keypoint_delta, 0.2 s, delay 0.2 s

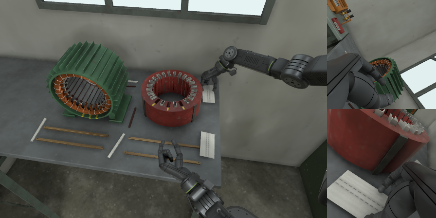R 214 719 774, -1 98 -17, -100 0 4, 31, tips 13 4 104, 13 59 105, 5 37 58, -8 34 52, -18 33 47. L 14 553 354, -9 -36 93, 99 0 10, 9, tips 12 -24 104, 13 -54 105, 5 -37 62, -8 -33 56, -18 -33 50. Base. Camera 742, 0 75 67, 100 0 0

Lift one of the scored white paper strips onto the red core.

R500468500486500500515500499t500505500i500497500m500500500r500500500l500500500 L500500500505500499496500499t500500500i500500500m500500500r500500500l500500500 B500500500
